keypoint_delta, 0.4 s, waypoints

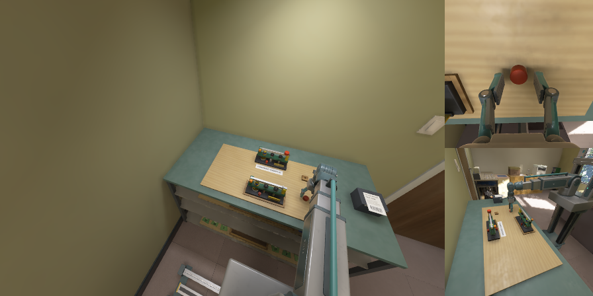R 497 799 438, 0 100 0, 93 0 -36, 48. Base. Camera 844, 0 69 73, 100 0 0

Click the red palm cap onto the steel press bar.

R500514500 B500500500
